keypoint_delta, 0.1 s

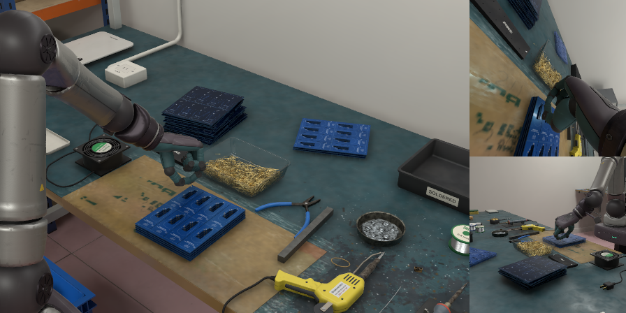R -91 781 1148, 33 90 -29, 74 -6 67, 0, tips 17 40 106, 19 51 108, 7 45 62, -10 42 56, -22 41 51. Base. Camera 821, 0 53 85, 100 1 0

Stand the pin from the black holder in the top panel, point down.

R500503500t502515490i503485489m500500500r500500500l500500500 B500500500
